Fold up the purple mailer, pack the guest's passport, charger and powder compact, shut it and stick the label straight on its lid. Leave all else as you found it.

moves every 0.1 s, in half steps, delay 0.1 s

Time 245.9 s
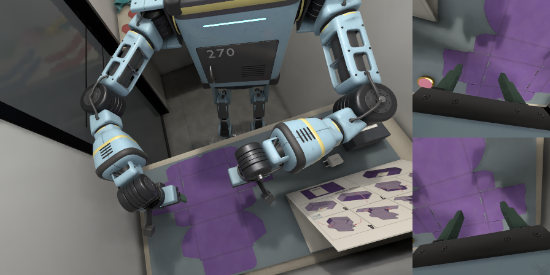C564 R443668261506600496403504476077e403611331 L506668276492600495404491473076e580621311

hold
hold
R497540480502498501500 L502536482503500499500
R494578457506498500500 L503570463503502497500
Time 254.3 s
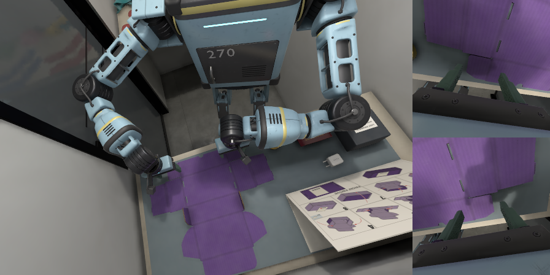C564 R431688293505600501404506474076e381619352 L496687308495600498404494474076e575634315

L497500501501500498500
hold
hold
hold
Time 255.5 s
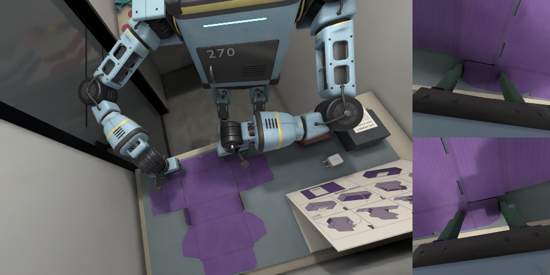C564 R433697294504600501403504475076e383624352 L494696307495600499403495475076e573639317

R508502503
L496500499
R506498502501500496500 L496496499
R506494502 L496492499
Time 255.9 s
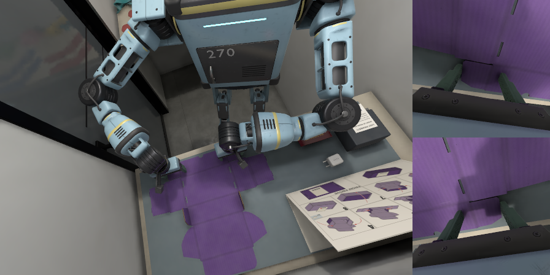C564 R433697294504600501403504475077e383624352 L494696307496600499403496475077e573639317

R506490500501500496500 L496488499499500504500e504490495
R506486500501500496500 L494484498
R508484503502500494500 L494484500499500504500
R508484503 L492482499498500506500
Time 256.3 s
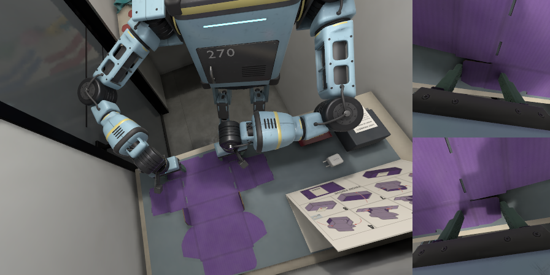C564 R434694294505600502403506475077e383623352 L494694307495600499403495475077e573637316

R510482501500500494500 L492480499
R512480502e496486499 L490478499500500506500
R516478503502500494500 L486476497500500506500
R516480503502500494500 L486478497498500506500
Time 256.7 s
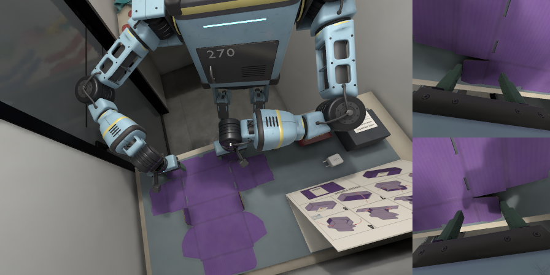C564 R435690295508600502403508475077e382621352 L493689307492600498404492475077e574636315

R504492501 L496490499
R490508499500500500500 L509508503500502500500
R484528497499500504500 L515528505501502496500
R485538495498500506500 L516538503502500494500
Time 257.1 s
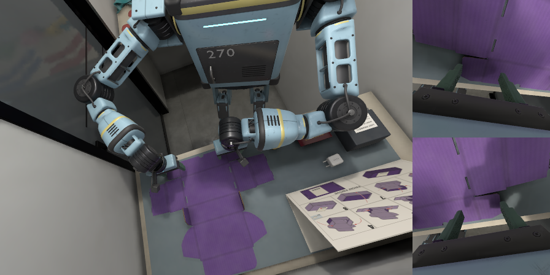C564 R434692294507600502403507475076e382621352 L494691307493600498403492476076e574636316

R494532498498500506500 L506530500502498494500
R504516501499500502496 L496516499501500498496
R508504503501500498500 L492504499499500502500
R506494502501500496491 L494494500499500504491
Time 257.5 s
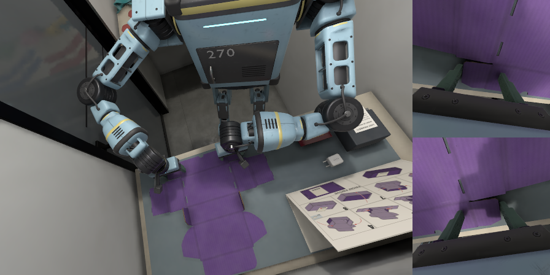C564 R433696294505600501403506475073e383623352 L494695307495600499403495475073e574638317

R508484501503500492500 L492484499497500508500
R514478503502500488491 L488476498496500511490
R516476503503498484500 L486472497497500516500
R523476506505498480490 L476470496495500521491e518494498
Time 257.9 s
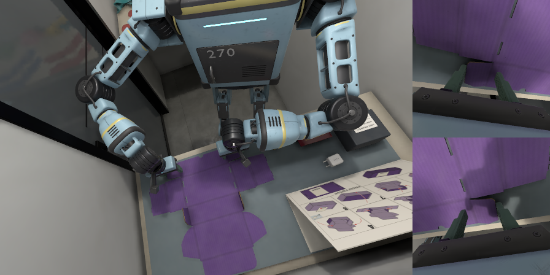C564 R433692294509600502404509475060e382622353 L495691307491600498404491475059e576638316

R526478505505500479500 L474474495494500523500
R530482506506500477491 L469478493494502523490
R522476504504500476500 L473478493494500523500
R523478506504500476494 L473478493494500523494
